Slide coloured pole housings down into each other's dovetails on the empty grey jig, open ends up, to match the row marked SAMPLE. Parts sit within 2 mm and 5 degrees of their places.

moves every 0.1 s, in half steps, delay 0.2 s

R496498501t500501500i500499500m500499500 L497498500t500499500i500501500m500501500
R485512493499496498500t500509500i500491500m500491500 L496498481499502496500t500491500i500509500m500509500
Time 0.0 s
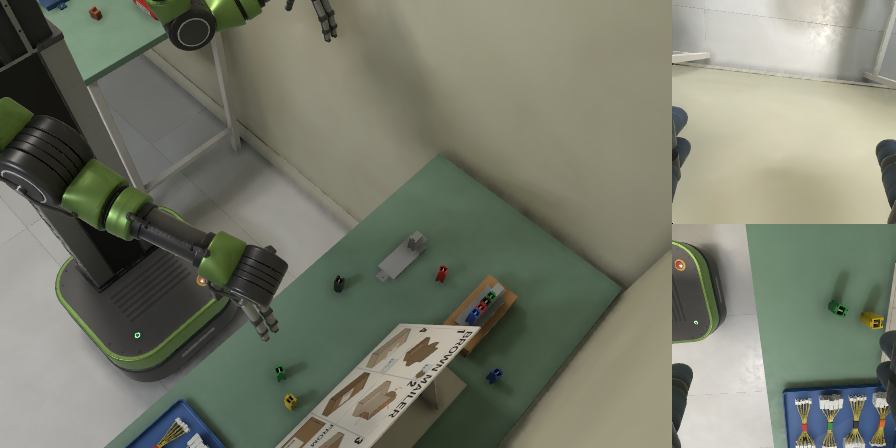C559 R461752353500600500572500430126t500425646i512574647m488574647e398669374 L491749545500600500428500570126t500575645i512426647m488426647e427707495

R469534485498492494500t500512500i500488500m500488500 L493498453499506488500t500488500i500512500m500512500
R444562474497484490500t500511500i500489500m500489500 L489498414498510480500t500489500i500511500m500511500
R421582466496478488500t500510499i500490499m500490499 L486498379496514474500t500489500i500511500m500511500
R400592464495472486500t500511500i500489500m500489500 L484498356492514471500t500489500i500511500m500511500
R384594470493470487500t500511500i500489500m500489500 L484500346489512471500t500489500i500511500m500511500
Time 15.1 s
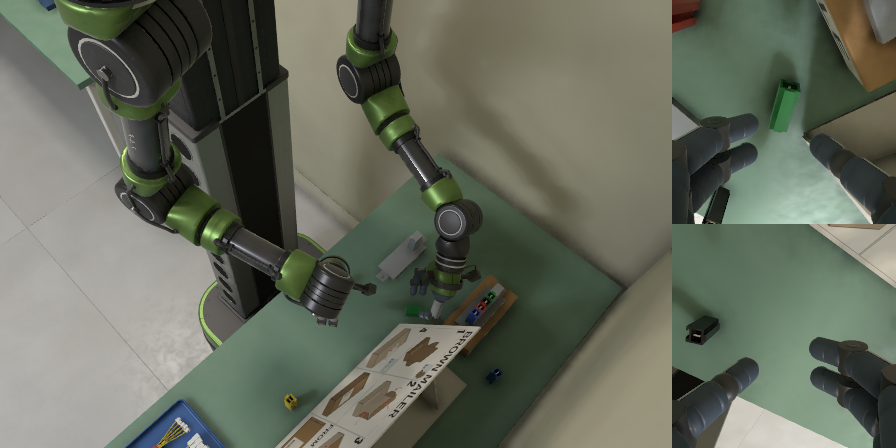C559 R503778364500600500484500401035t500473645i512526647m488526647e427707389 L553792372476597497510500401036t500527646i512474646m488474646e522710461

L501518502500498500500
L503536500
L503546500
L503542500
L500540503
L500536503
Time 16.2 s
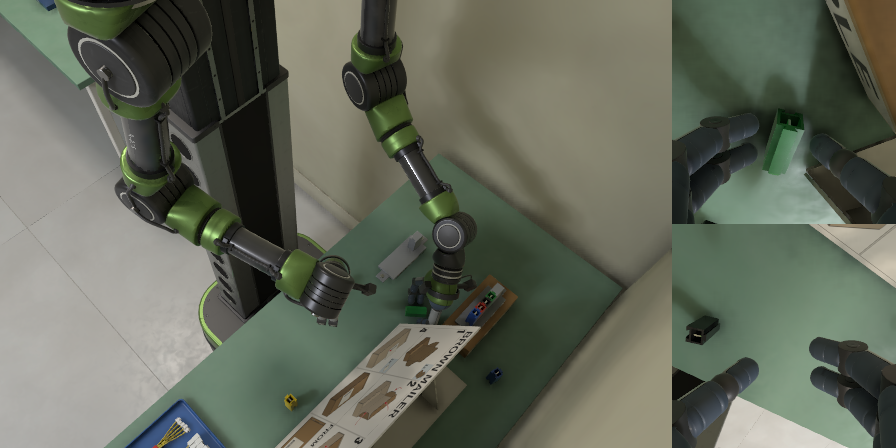C559 R503778364500600500484500401035t500473645i512526647m488526647e427707389 L553804372476597497511500401036t500527646i512474646m488474646e524710456

Lt500496500i500504500m500504500
Lt500488500i500511500m500511500
Li500511500m500511500
Lt500497499i500503500m500502500
Lt500494498i500505499m500505499
Lt500492497i500506498m500506498
Lt500493498
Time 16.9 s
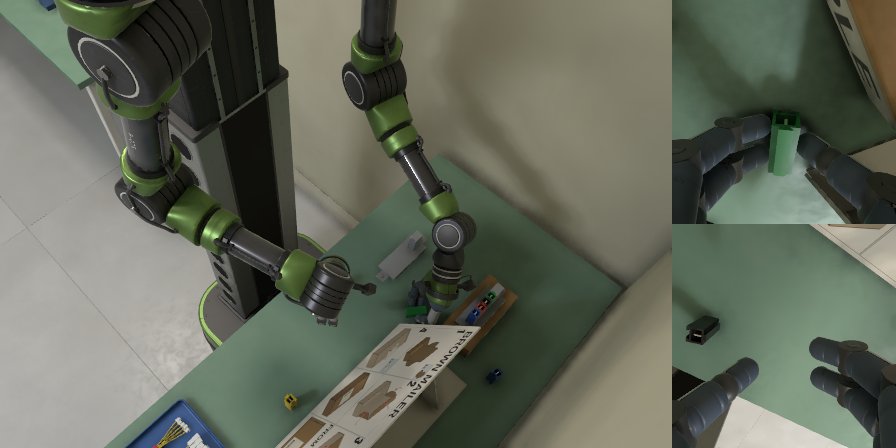C559 R503778364500600500484500401035t500473645i512526647m488526647e427707389 L553804372476597497511500401017t500517645i512483646m488483647e524710456

hold
Lt500496499i500504499m500504499
hold
hold
L502474503
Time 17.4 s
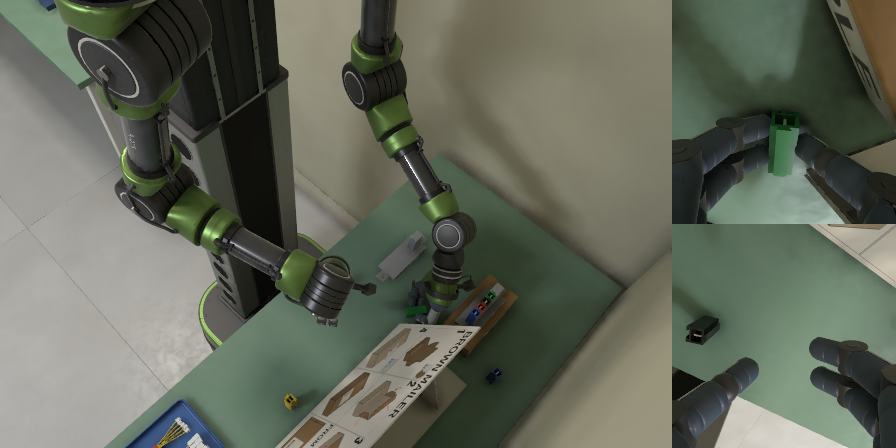C559 R503778364500600500484500401035t500473645i512526647m488526647e427707389 L553804372476597497511500401014t500515645i512484646m488484646e524710456

L507446507498504497500
L528418522489512488500
L551406537478524479500
L573414553468536469500
L585430562461544459500t500494498i500505499m500505498
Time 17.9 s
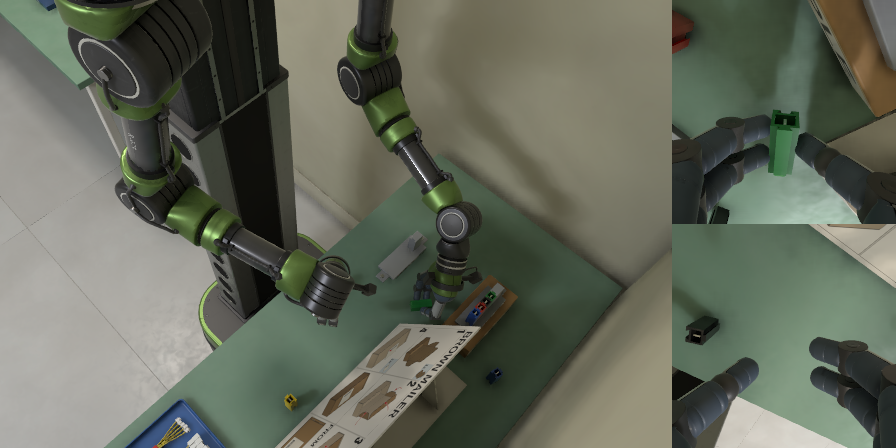C559 R503778364500600500484500401035t500473645i512526647m488526647e427707389 L556794374480598495507496400014t500515645i512484646m488484646e522710460

L585454569459548453500m500506498
L580472573458546449500t500493497i500506498
L571490574460540445500m500506498
L561504577460536442500
L550516580463530438500i500506498
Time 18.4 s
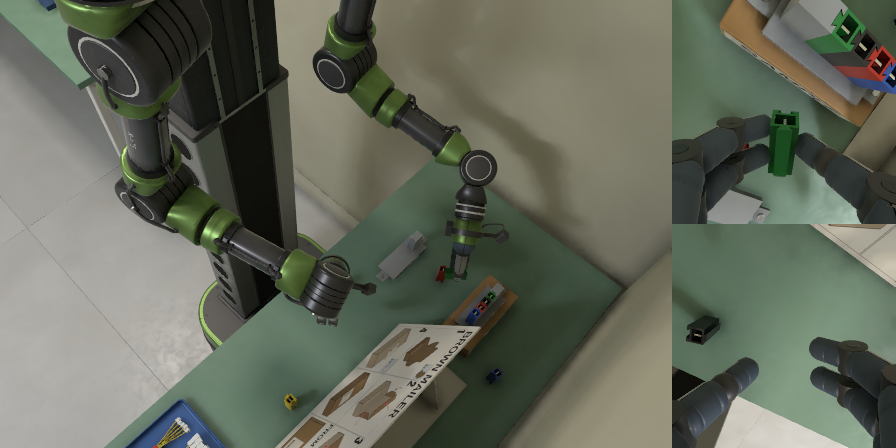C559 R503778365500600500484500401035t500473645i512526647m488526647e427707390 L574782387505595469469471409014t500515644i512484646m488484646e510709467

L537526582464526437500
L527530582466520433500
L518532583468514429500
L508530583472504427500
L500530582475498424500
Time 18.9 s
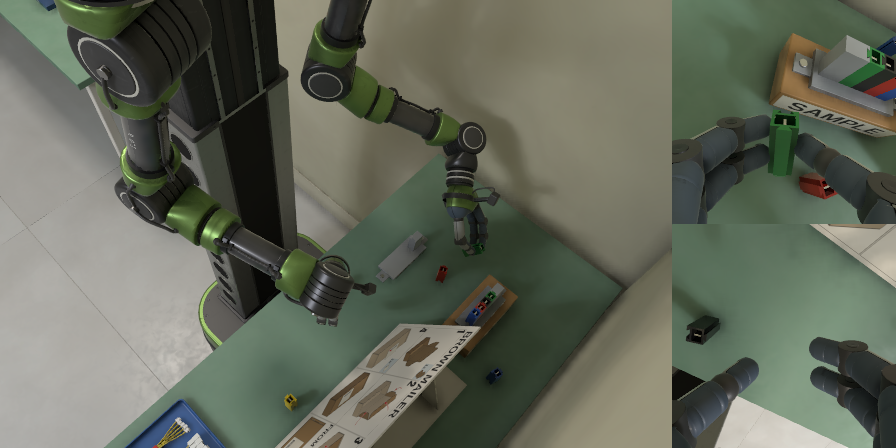C559 R503778365500600500484500401035t500473645i512526647m488526647e427707390 L585786404535572440438471428014t500515644i512484646m488484646e502707461

L494534576480490425500
L491540569484488430500
L491548549490488448500
L494552529496492468500
L497538512
